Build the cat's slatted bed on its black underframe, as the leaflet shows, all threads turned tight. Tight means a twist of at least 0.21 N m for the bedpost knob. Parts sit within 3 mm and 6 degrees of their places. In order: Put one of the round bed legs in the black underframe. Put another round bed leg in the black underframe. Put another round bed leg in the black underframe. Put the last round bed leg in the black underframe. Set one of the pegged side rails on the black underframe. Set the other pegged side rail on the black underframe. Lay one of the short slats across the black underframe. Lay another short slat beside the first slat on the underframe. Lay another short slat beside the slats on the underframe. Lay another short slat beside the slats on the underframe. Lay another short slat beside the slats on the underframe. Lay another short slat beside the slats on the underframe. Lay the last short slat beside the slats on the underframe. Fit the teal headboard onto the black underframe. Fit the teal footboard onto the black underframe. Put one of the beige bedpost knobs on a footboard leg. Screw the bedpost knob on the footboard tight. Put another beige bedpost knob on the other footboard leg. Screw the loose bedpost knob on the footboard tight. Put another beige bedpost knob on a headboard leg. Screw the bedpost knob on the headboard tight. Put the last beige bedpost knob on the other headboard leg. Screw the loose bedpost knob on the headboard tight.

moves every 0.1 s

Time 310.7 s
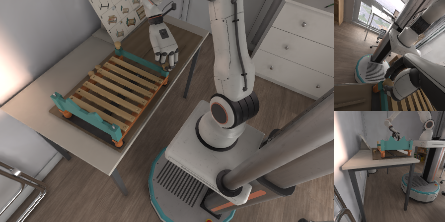C558 R513670426501600500550500414024t519544676i534586676m509591677r485561580l469559572e536550377

Rt499499500i500502500m500502500
Rt500499500i500502500m500503500
Rt500499499i500503500m500503500
Rt500498499m500501500
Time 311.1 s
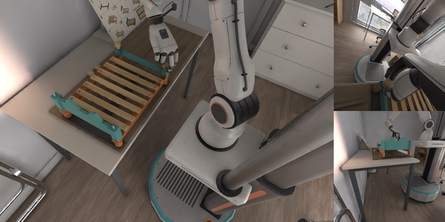C558 R513670426500600500550500413030t518541676i534589676m509594677r485561580l469559572e536550377

hold
R501499499500495500500t500502500i500498500m500497500
R501499499500487500500t501500501i500500501m500499501r501497504l499500503
R500499499500477500500t503501501m500497501r501496514l500496512
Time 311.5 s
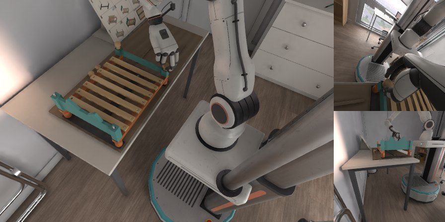C558 R513670426500600500557500418030t519540675i534589677m509592677r486560581l469559573e536549377

R500499499500466500500t503497501i500499501m500497501
R500499499500465500500i500497501m500496501l502498508
R500499499501472500500i500496500m500495500
R500499500501482499500i500495500m500494500
